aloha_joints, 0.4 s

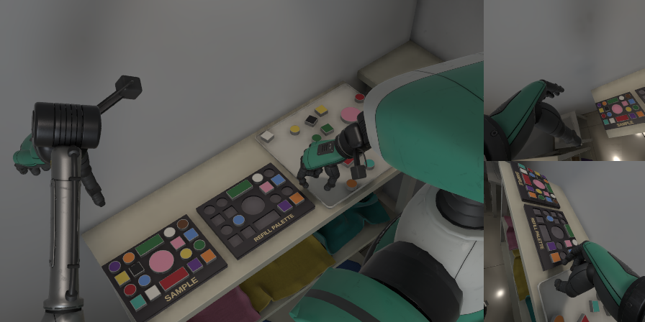R joints 21 72 -51 122 39 -39 28, 391 -211 59, 1 1 -100, 86 50 1, 20, tips 15 22 124, 15 72 125, 6 44 74, -10 40 66, -22 39 59. L joints 94 61 -56 107 74 -96 40, 499 261 470, 0 0 -100, -100 0 0, 96, tips 15 12 123, 21 -106 124, 4 -106 125, -13 -107 122, -28 -104 102. Torso joints 303. Base. Camera -58 442 1096, 47 -44 -77, -74 -67 -7
[1.642, 1.058, -0.970, 1.859, 1.289, -1.674, 0.693, 1.00, 0.015, 0.012, 0.123, 0.021, -0.106, 0.124, 0.004, -0.106, 0.125, -0.013, -0.107, 0.122, -0.028, -0.104, 0.102, 0.359, 1.251, -0.885, 2.132, 0.684, -0.672, 0.485, 0.21, 0.015, 0.022, 0.124, 0.015, 0.072, 0.125, 0.006, 0.044, 0.074, -0.010, 0.040, 0.066, -0.022, 0.039, 0.059, 0.303, 0.000, 0.000, 0.000]

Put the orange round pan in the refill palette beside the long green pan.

[1.642, 1.057, -0.971, 1.858, 1.287, -1.674, 0.692, 1.00, 0.015, 0.012, 0.123, 0.021, -0.106, 0.124, 0.004, -0.106, 0.125, -0.013, -0.107, 0.122, -0.028, -0.104, 0.102, 0.372, 1.515, -0.977, 2.071, 1.383, -0.384, -0.326, 0.21, 0.015, 0.023, 0.124, 0.015, 0.072, 0.125, 0.006, 0.044, 0.074, -0.010, 0.040, 0.066, -0.021, 0.039, 0.060, 0.303, 0.000, 0.000, 0.000]
